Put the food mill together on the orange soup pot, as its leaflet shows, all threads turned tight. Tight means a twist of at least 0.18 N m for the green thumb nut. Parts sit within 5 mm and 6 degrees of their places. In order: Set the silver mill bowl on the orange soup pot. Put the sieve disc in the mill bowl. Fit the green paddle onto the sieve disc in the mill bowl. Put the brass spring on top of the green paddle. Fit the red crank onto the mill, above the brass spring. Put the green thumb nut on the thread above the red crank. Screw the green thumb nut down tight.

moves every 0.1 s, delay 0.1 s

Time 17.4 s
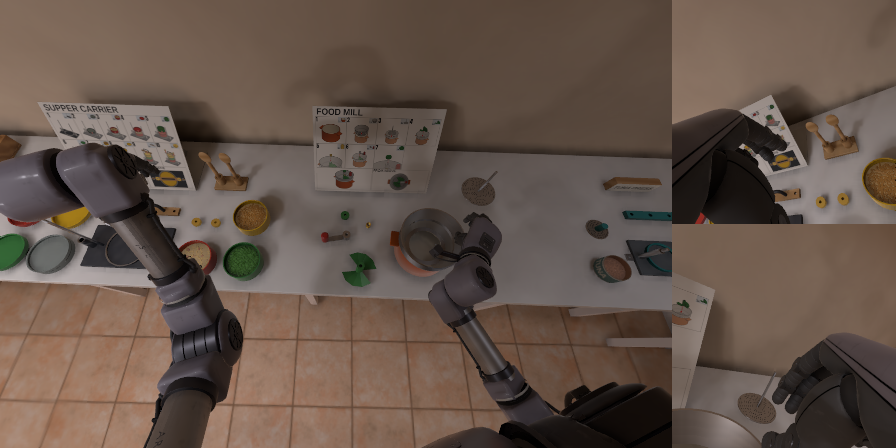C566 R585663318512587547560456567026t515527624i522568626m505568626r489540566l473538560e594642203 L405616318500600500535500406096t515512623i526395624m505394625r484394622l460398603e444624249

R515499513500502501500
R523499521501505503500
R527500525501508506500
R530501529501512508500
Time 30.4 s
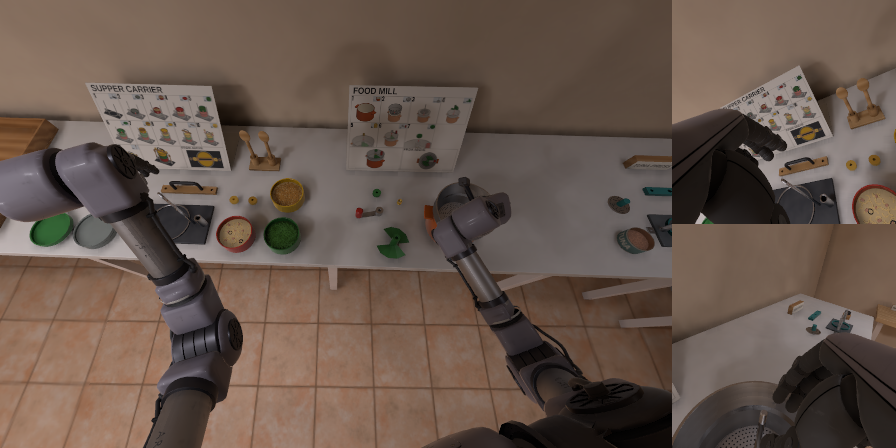C566 R601666338501590544598489519032t516523624i523570625m505570625r489540563l473538557e600646238 L409618319500600500535500406096t515512623i526395624m505394625r484394622l460398603e448627250

R455513478497483502500
R453520482497482503500
R455526485498482503500
R456529487498482503500
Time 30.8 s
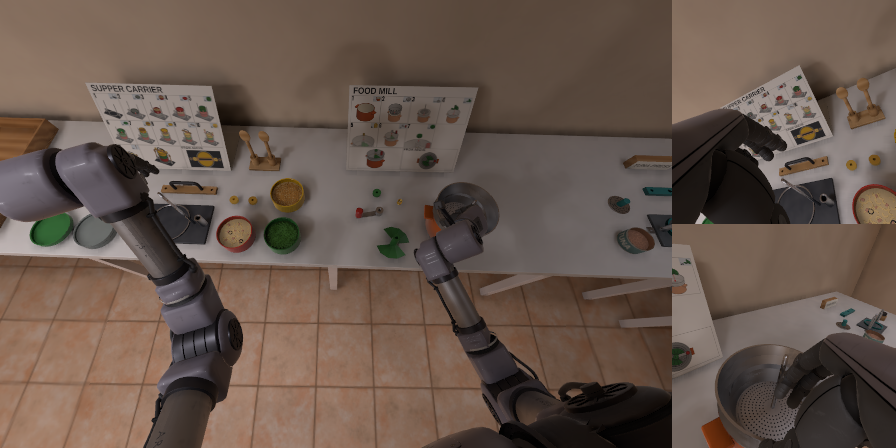C566 R582672330488591539590493542038t515520624i523573625m505574625r489540566l473538559e588651225 L409618319500600500535500406096t515512623i526395624m505394625r484394622l460398603e448627250

R457532489498481503500
R458534491498481503500
R464534494498484503500
R471531497498488502500
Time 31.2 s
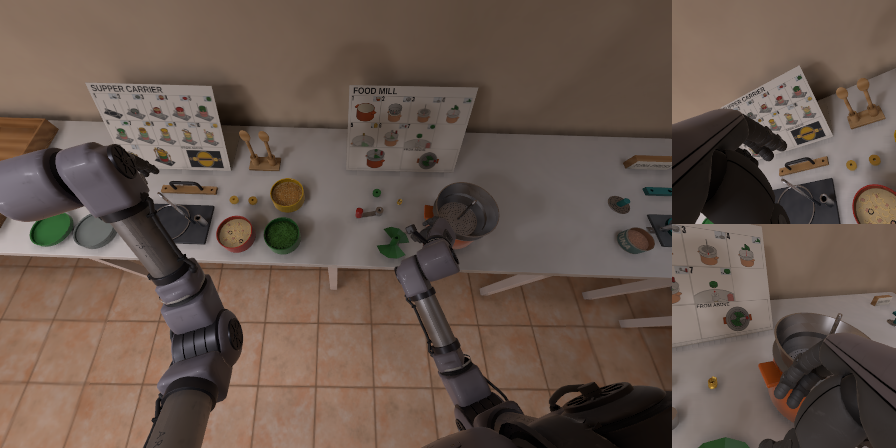C566 R563686325476592531576498565038t515520624i523573625m505574625r489540566l473538559e573653215 L409618319500600500535500406096t515512623i526395624m505394625r484394622l460398603e448627250

R481524500499493501500
R489517501
R495509501500499501500
hold
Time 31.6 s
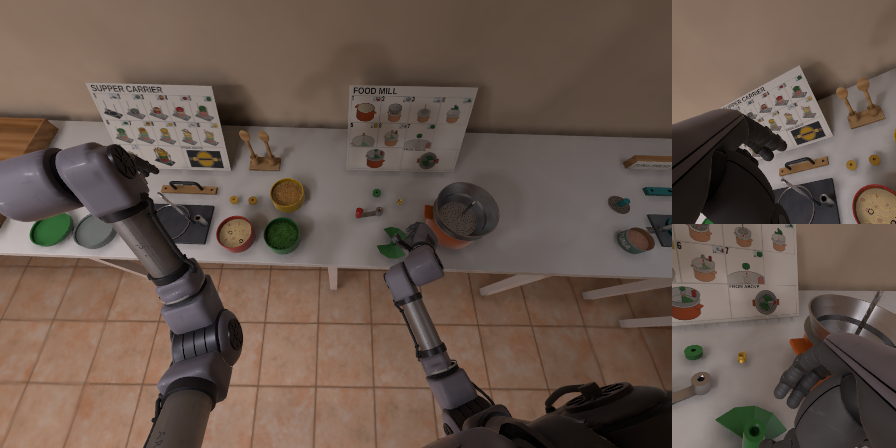C566 R556695325472592528570500571038t515520624i523573625m505574625r489540566l473538559e567653213 L409618319500600500535500406096t515512623i526395624m505394625r484394622l460398603e448627250

hold
hold
R498508502t500501500m500498500
R496516504t500502500m500499500
R494521506t500508499i500497500m500496499r500500499l500500499
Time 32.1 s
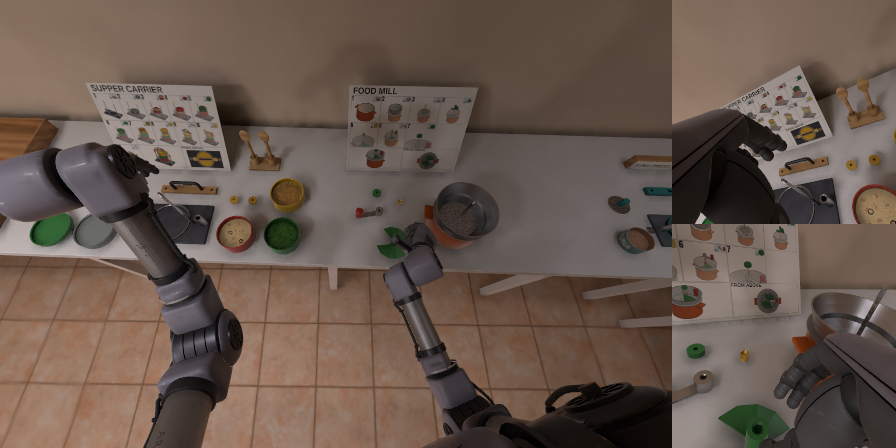C566 R555696325472592528570500571038t515520624i523573625m505573625r489540566l473538559e567653213 L409618319500600500535500406096t515512623i526395624m505394625r484394622l460398603e448627250

R494521507t499501500i500498500m500499500r500500501l500500501
R495519506t500504499m500497499r500501500l500500501
R496514504t500497501m500501501r500500501
R498507502
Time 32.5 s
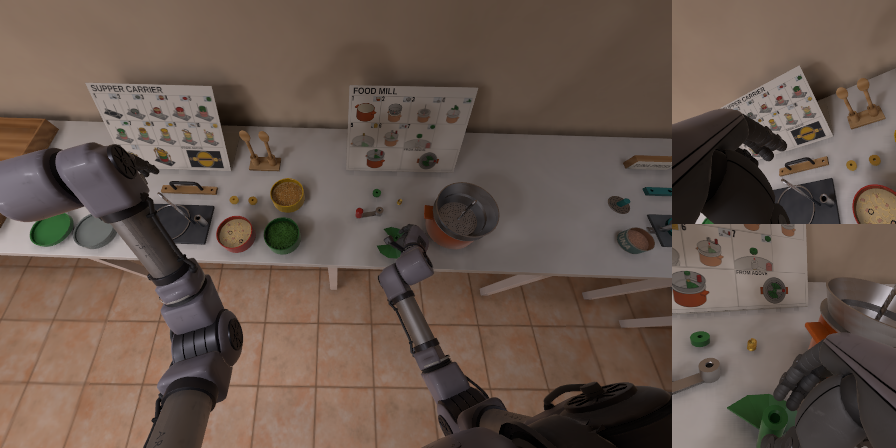C566 R553705328472592528570500571032t515524624i523571625m505571625r489540566l473538560e565654217 L409618319500600500535500406096t515512623i526395624m505394625r484394622l460398603e448627250

hold
hold
Rt500502500m500498500
Rt500506500i500497501m500494500
hold
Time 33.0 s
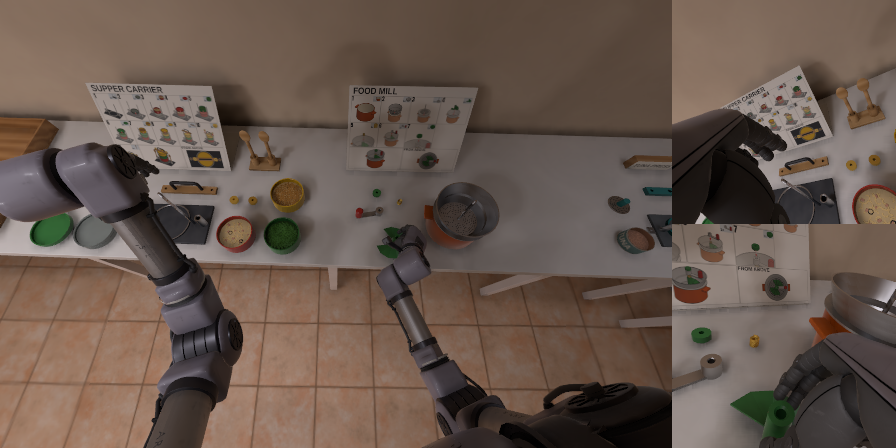C566 R552707328472592528570500571033t515523625i523571625m505570626r489540566l473538560e565654217 L409618319500600500535500406096t515512623i526395624m505394625r484394622l460398603e448627250

Rt500505500i500496500m500494500
Rt500505500i499494500m500494500
Rt500505500i499494500m500494500
Rt500502500i499494500m500497500
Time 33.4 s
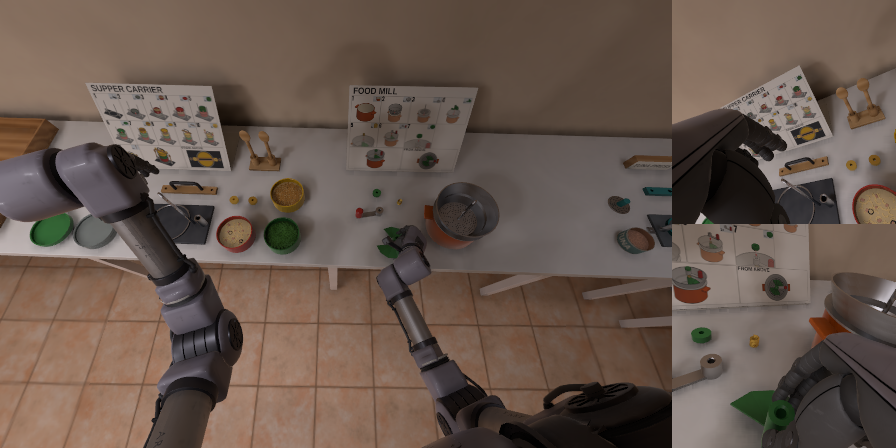C566 R552707328472592528570500571020t515529625i522565626m505563626r489540566l473538560e565654217 L409618319500600500535500406096t515512623i526395624m505394625r484394622l460398603e448627250

Rt500499500i499494500m500499499
Rt500502500i500498500m500497499
Rt500508498i500498499m500495498r500500499l500500499
Rt501512497i500498498m500495498r500500497l500500497
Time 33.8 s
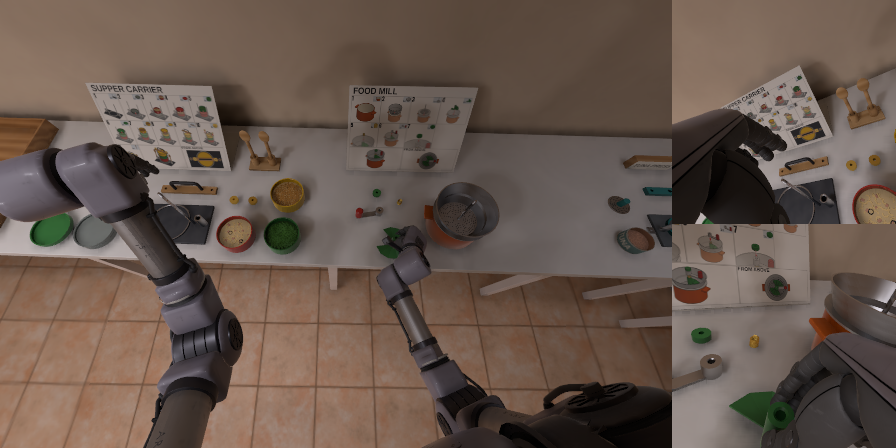C566 R553706328472592528570500571018t515528625i522561626m505561626r489540566l473538560e565654217 L409618319500600500535500406096t515512623i526395624m505394625r484394622l460398603e448627250

Rt501510498
Ri500497499r500500497l500500497
Rr500500497l500500498
Rt500508498r500500497l500500498
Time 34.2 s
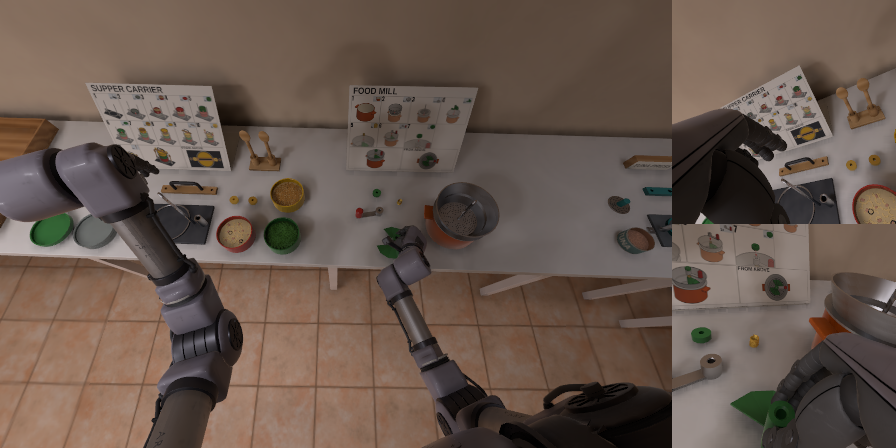C566 R553707328472592528570500571017t515530625i522562625m505562626r489540563l473538556e565654217 L409618319500600500535500406096t515512623i526395624m505394625r484394622l460398603e448627250

Rr500500497l500501498
Ri500496499r500501498
R500499500t500509497r500501498l500501498
R500490500
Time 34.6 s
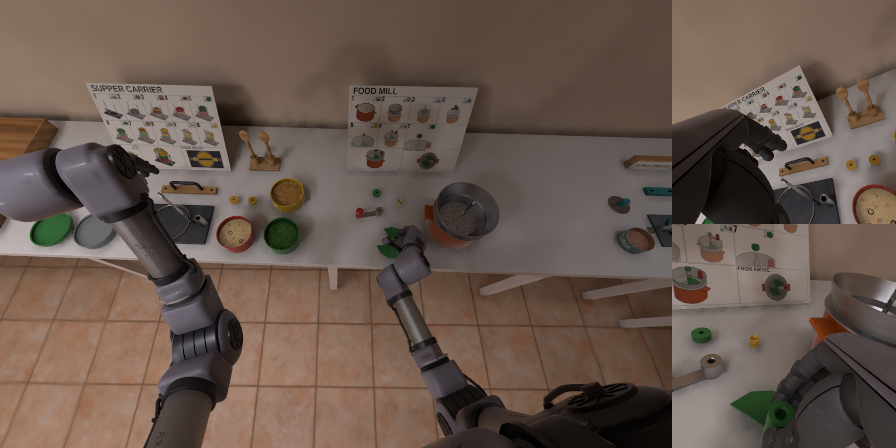C566 R552707328472592528570500571017t515530625i522562625m505562626r489541559l473539554e565654217 L409618319500600500535500406096t515512623i526395624m505394625r484394622l460398603e448627250

R500479500r500501498l500501498
R502466501500502500500t501509498m500494498
R505456502500504500500t501510498r500501499
R510448504500508500500i500496499r500501499
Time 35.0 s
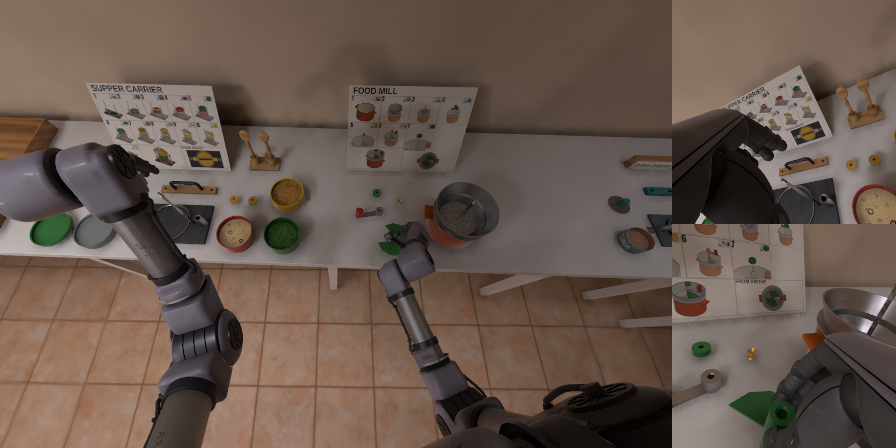C566 R553696328472592528571500570017t515530624i522562625m505562626r488542557l472540552e564654217 L409618319500600500535500406096t515512623i526395624m505394625r484394622l460398603e448627250

R516446505500511500500l500501499
R523448507500514500500
R529452509500515499500
R535455512500516499500
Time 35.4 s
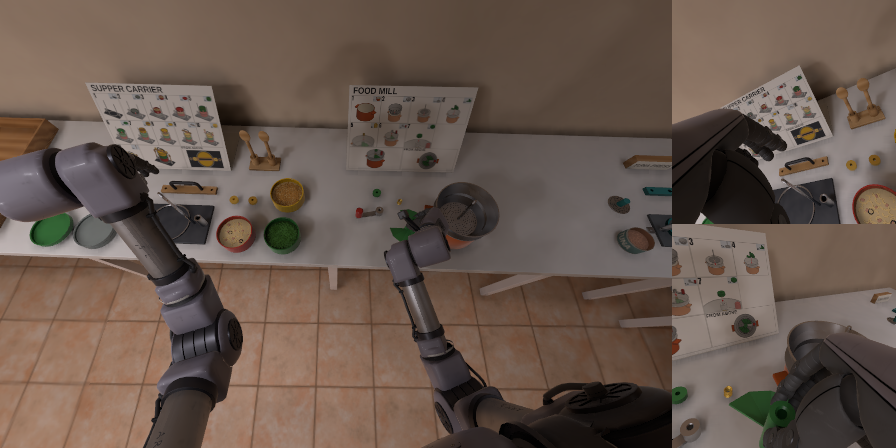C566 R561675331477592533582500557017t515530625i522562625m505562626r488543556l472540551e565654222 L409618319500600500535500406096t515512623i526395624m505394625r484394622l460398603e448627250

R540460514499515500500
R544466515499515500500
R548470516500516499500
R550478516500516499500
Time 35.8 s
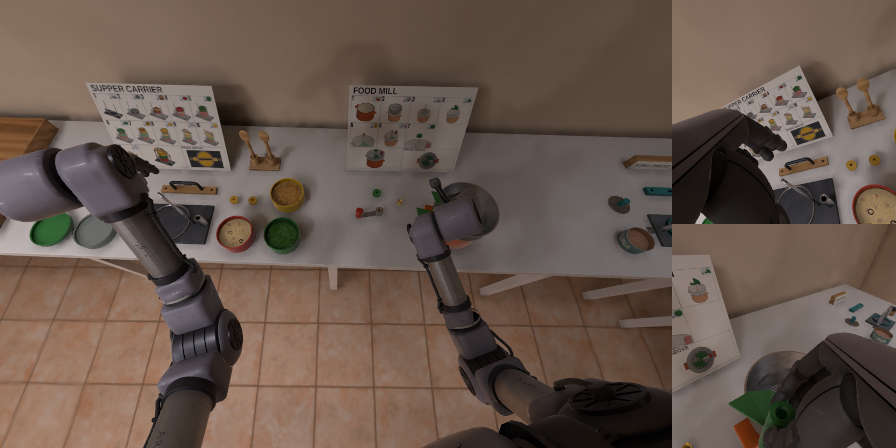C566 R578659337484592537593501538017t515530625i522562625m505562626r488543556l472540551e579653237 L409618319500600500535500406096t515512623i526395624m505394625r484394622l460398603e448627250

R551485516500515500500
R547493515500512500500
R541500513500509499500
R529506509
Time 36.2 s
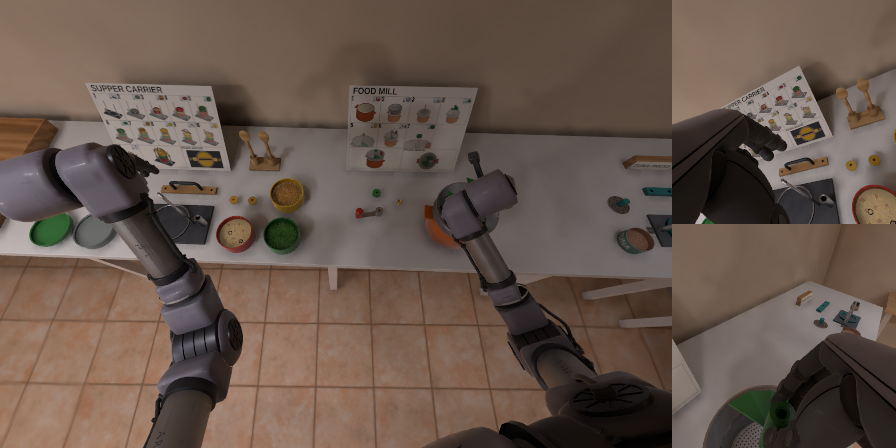C566 R598654343492592539598500519017t515530625i522562625m505562626r488543556l472540551e602643248 L409618319500600500535500406096t515512623i526395624m505394625r484394622l460398603e448627250

R519508506500502500500
R509506502
hold
R500500500
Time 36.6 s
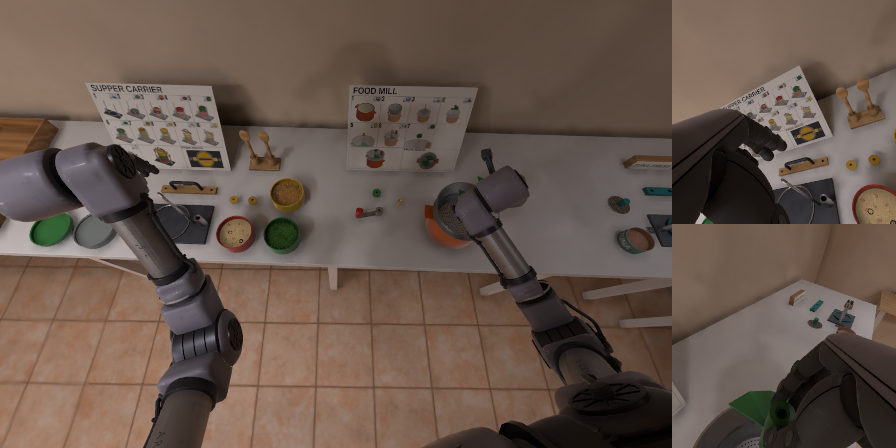C566 R606656345493592539599500516017t515530625i522562625m505562626r488543556l472540551e611638249 L409618319500600500535500406096t515512623i526395624m505394625r484394622l460398603e448627250

hold
hold
R499502500498500498500
R499504500497500497500
R498505501
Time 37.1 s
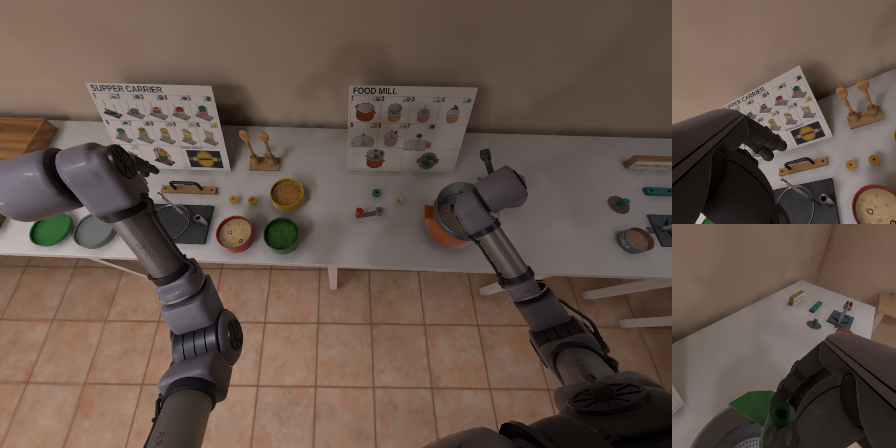C566 R606657345495593538599499516017t515530625i522562625m505562626r488543556l472540551e610638249 L409618319500600500535500406096t515512623i526395624m505394625r484394622l460398603e448627250

R500506500
R500506500
R500506500
R500506500
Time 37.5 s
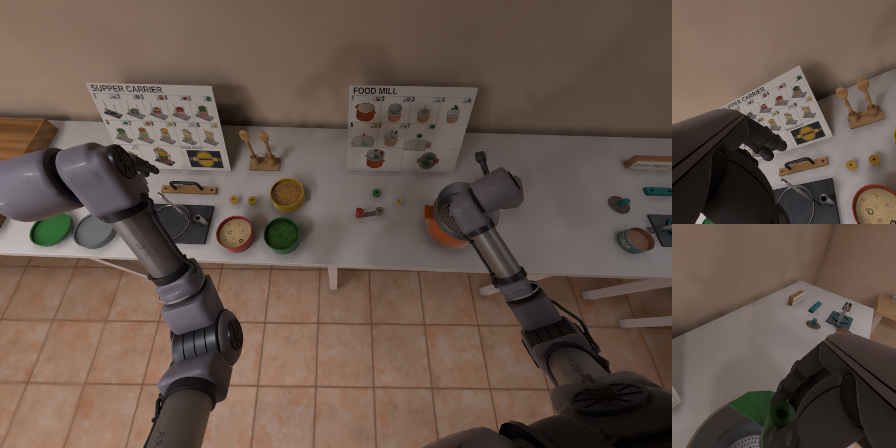C566 R605659345496593537599498516017t515530625i522562625m505562626r488543556l472540551e607640249 L409618319500600500535500406096t515512623i526395624m505394625r484394622l460398603e448627250

R500505499t502510497r500500499
R500503500
R500501500
hold
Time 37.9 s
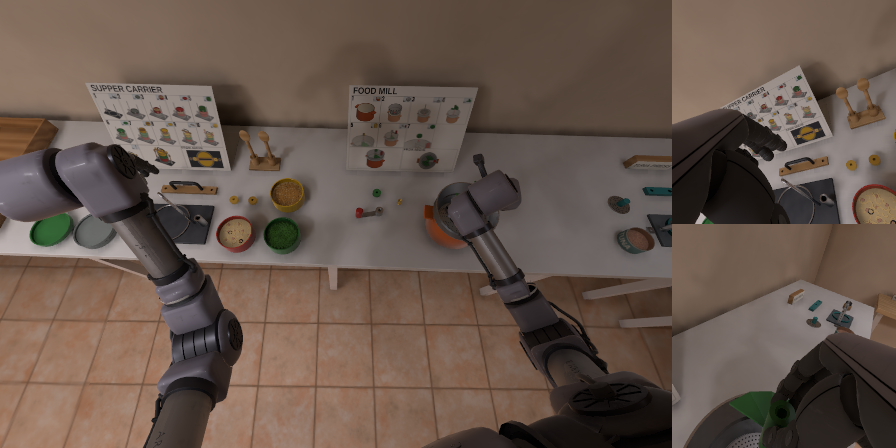C566 R605661345496593537599498516016t516530624i522562625m505562626r488543556l472540551e606641248 L409618319500600500535500406096t515512623i526395624m505394625r484394622l460398603e448627250

hold
R500509500
R500520500
R500528500
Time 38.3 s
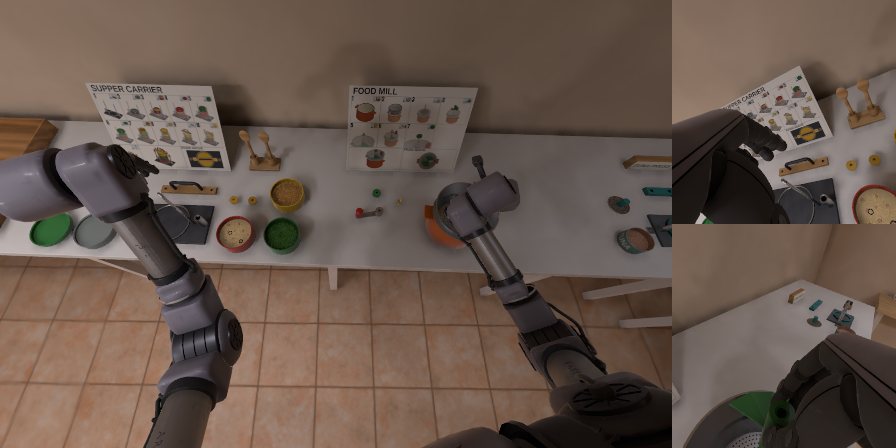C566 R605664345496593537599498516016t516530624i522562625m505562626r488543556l472540551e606641248 L409618319500600500535500406096t515512623i526395624m505394625r484394622l460398603e448627250

R500531500
R500532500
R499532499
R499531500
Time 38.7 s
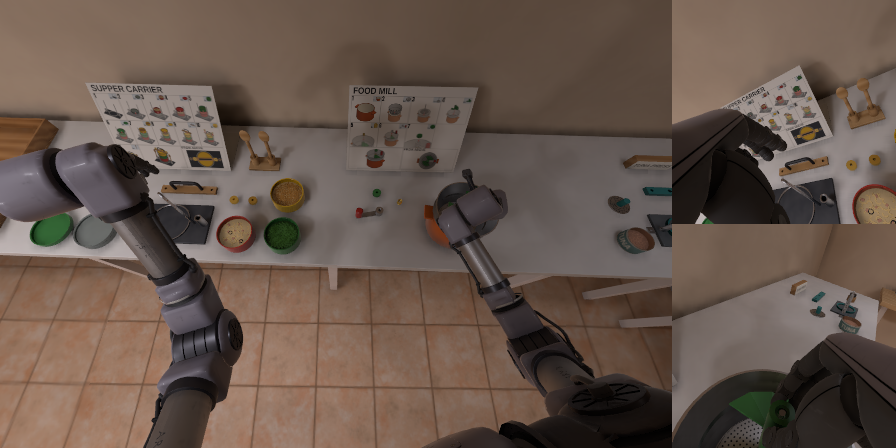C566 R605677345496593537599498516016t516530624i522562625m505562626r488543556l472540551e601644244 L409618319500600500535500406096t515512623i526395624m505394625r484394622l460398603e448627250

R499531500
R499525500
R499518500
R499510500
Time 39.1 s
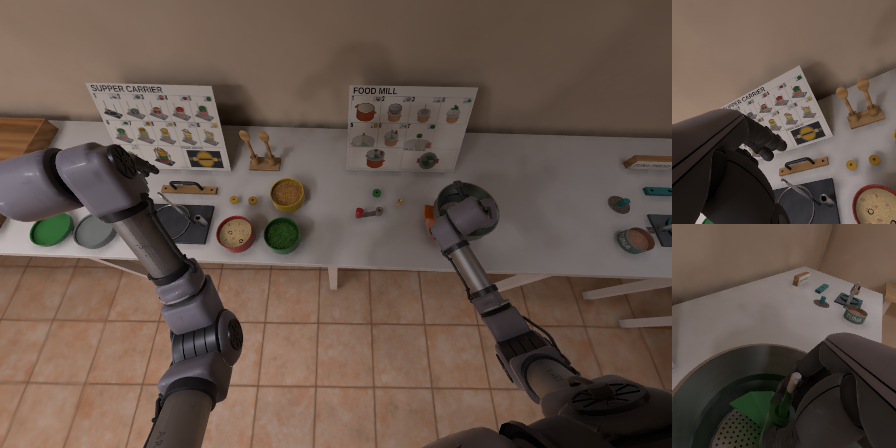C566 R605688345496593537599498516016t516530624i522562625m505562626r488543556l472540551e596647242 L409618319500600500535500406096t515512623i526395624m505394625r484394622l460398603e448627250

Rt500510498i500495499
hold
hold
R500499500t500508498i500497499m500496498
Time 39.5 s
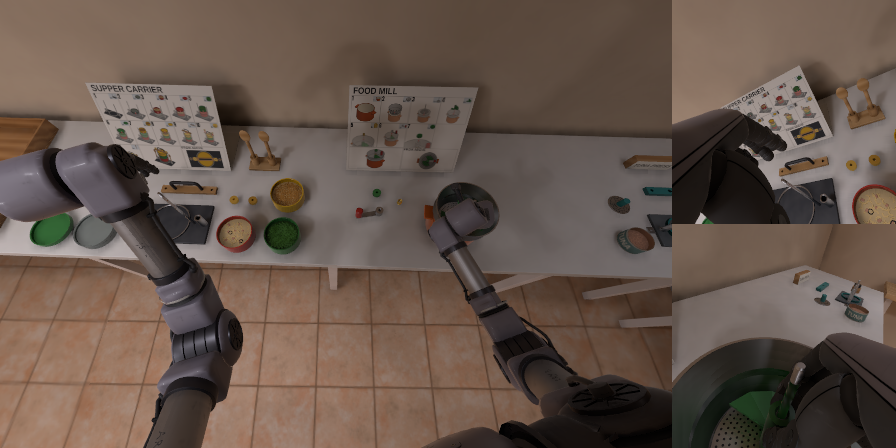C566 R605690345496593537599498516016t515530625i522561626m505562626r488543556l472540551e595647242 L409618319500600500535500406096t515512623i526395624m505394625r484394622l460398603e448627250

R500498500t500503499i500499499m500498499
R500497500t501500500i500501500m500501500
R500495500t500499500
R501489497t500499500i500501500m500501500
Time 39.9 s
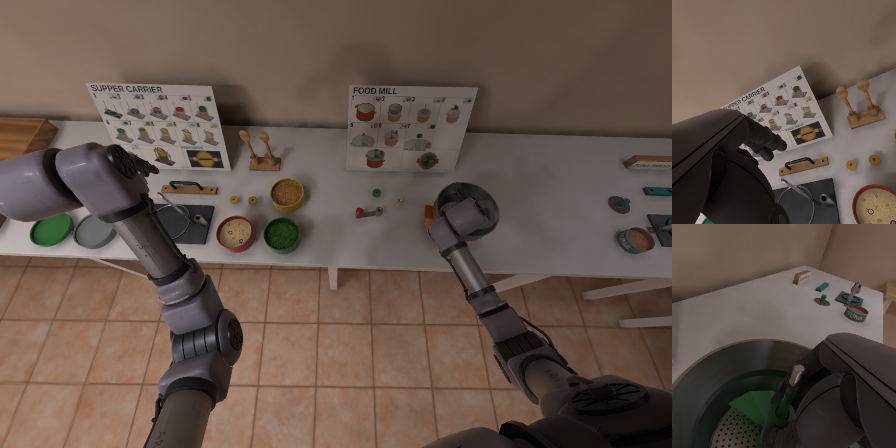C566 R605689345496593537599498516019t515529625i522563626m505563626r488543556l472540551e595647242 L409618319500600500535500406096t515512623i526395624m505394625r484394622l460398603e448627250

R501481493t500499500i500501500m500501500
R501471488t500497500i500503500m500503500
R501463485t500494500i501507500m500507500r500499503l500499502
R500455483500501500500r500498506l501498505
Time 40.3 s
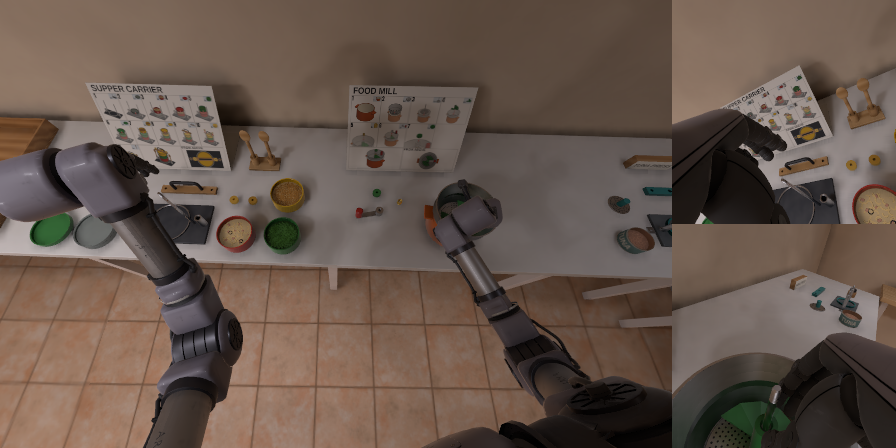C566 R605680342496593537599498516023t515527625i522565626m505565626r488543556l472540551e600646241 L409618319500600500535500406096t515512623i526395624m505394625r484394622l460398603e448627250

R498451483500502500500t500498499m500504499r500498508l501497506
R494450484500503501500l500498505
R490451486501503501500r500500504l500500504
R483458491501503500500l500500502
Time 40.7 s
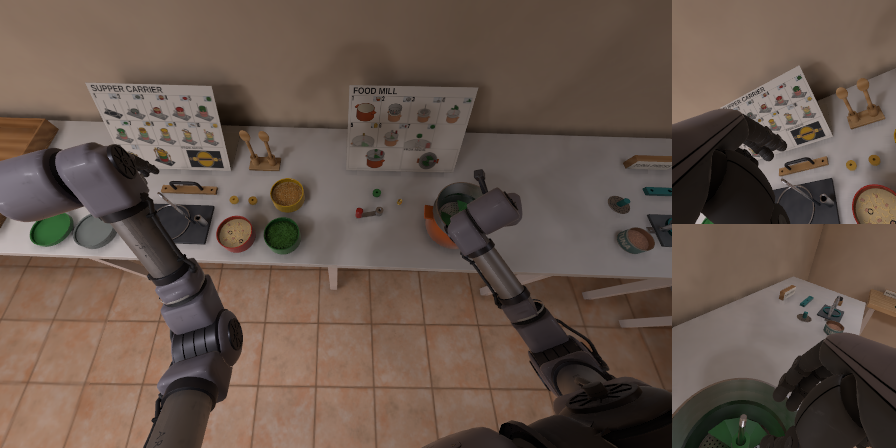C566 R603659335497592538599498513032t515523624i523570626m505570625r489540564l473537557e609641240 L409618319500600500535500406096t515512623i526395624m505394625r484394622l460398603e448627250

R477470497500503500500r500500502
R470487506500503501500
R465503514501503501500
R462519520501503500500
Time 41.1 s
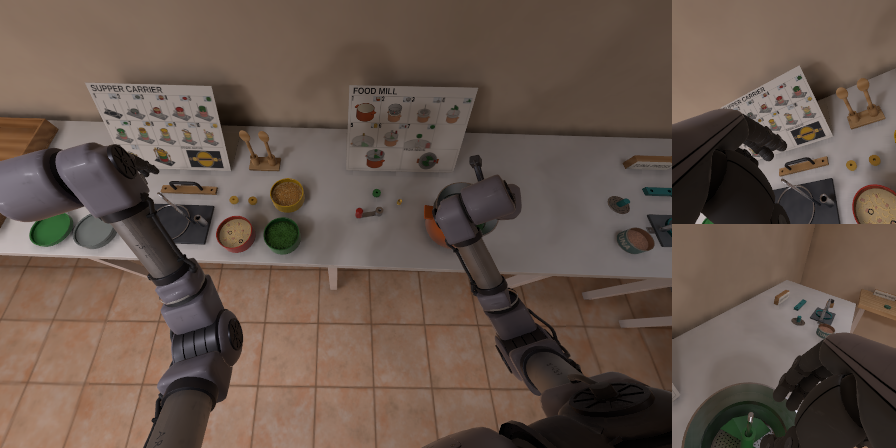C566 R593649335497592539600499509032t515524624i523570626m505570625r489540566l473537559e597646246 L409618319500600500535500406096t515512623i526395624m505394625r484394622l460398603e448627250

R462529523501503500500
R465536525501503500500
R469539525501503500500
R472540524502503500500l500500501
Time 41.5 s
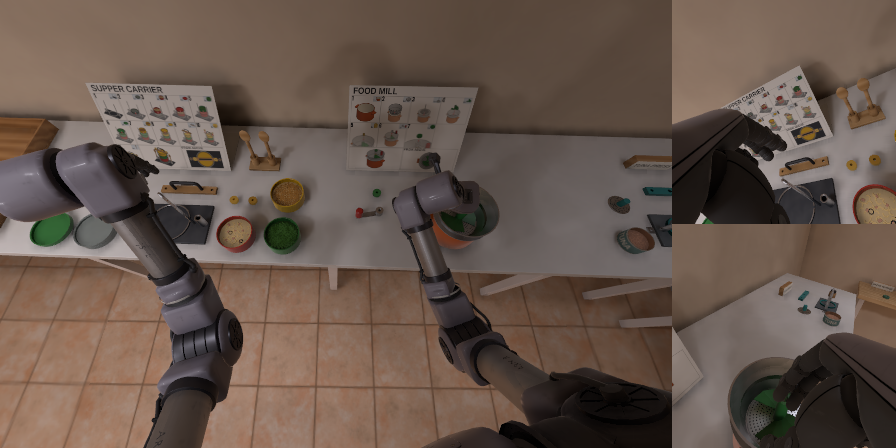C566 R578661344499592540600499504032t515524624i523570626m505570625r489540566l473537559e570651250 L409618319500600500535500406096t515512623i526395624m505394625r484394622l460398603e448627250

R474542523502504501500
R476543522502504501500
R478545522501503501500
R480546521501503501500
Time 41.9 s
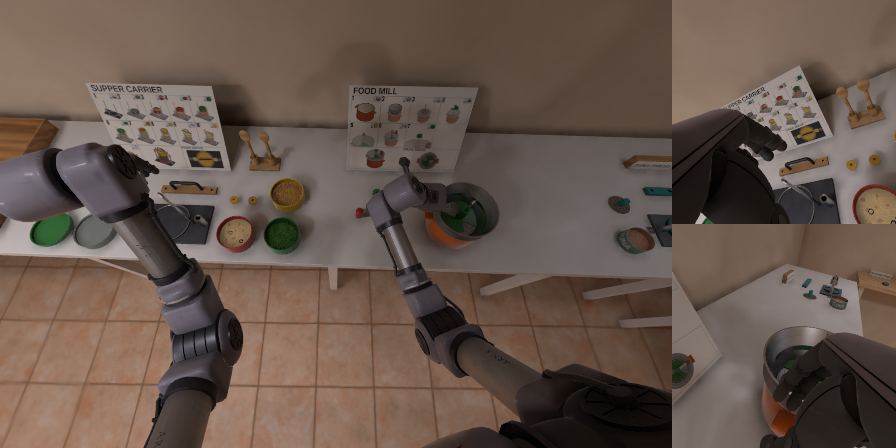C566 R567679354501591542600499499032t515524624i523570626m505570625r489540566l473537560e557649254 L409618319500600500535500406096t515512623i526395624m505394625r484394622l460398603e448627250

R484545519502503500500
R488543515
R493538511501501501500
R500528507
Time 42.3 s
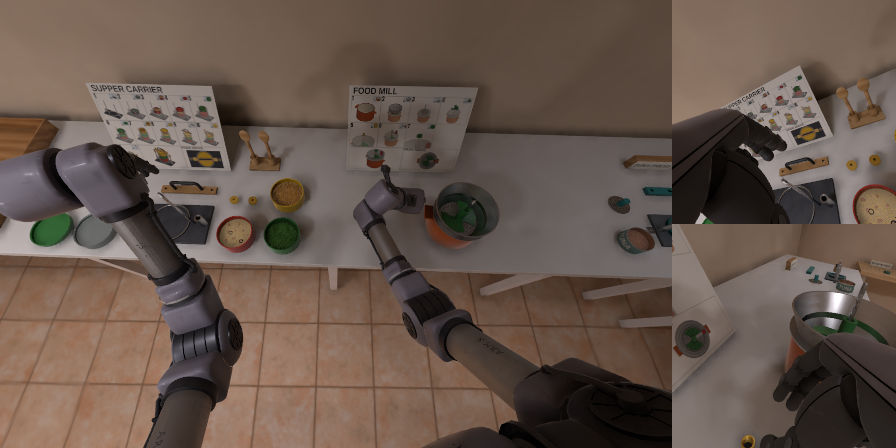C566 R560698362502590543600499496032t515524624i523570626m505570625r489540566l473537560e551645262 L409618319500600500535500406096t515512623i526395624m505394625r484394622l460398603e448627250

R503520503
R503510500
R502504499
hold
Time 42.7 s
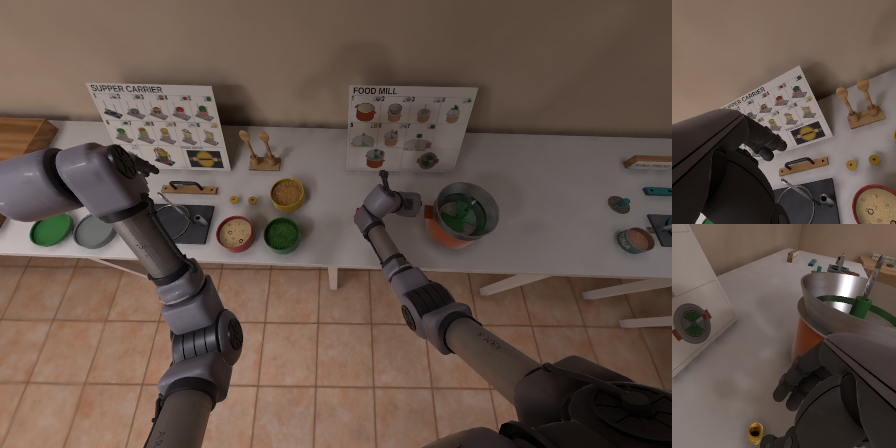C566 R561705363502590543600500496032t515524624i523570626m505570625r489540566l473537560e550644266 L409618319500600500535500406096t515512623i526395624m505394625r484394622l460398603e448627250

hold
R500507503i500497500m500498500
R501515507i500499500m500499500
R501520510t500506499i500496499m500497499r500500499l500500499
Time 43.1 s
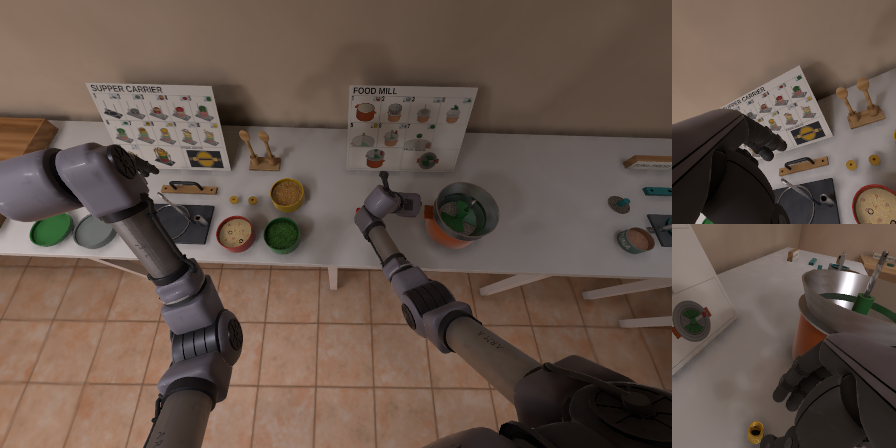C566 R561707364502590543600500496031t515524624i522569626m505570625r489540566l473537560e550643266 L409618319500600500535500406096t515512623i526395624m505394625r484394622l460398603e448627250

R501521511t500500501i500499500m500499500r500499500
R500519509t500499500i500499500
R500513507t500506499i500496499m500497499r500500499l500500499
Rt500501500i500501500m500499500r500501500l500500501
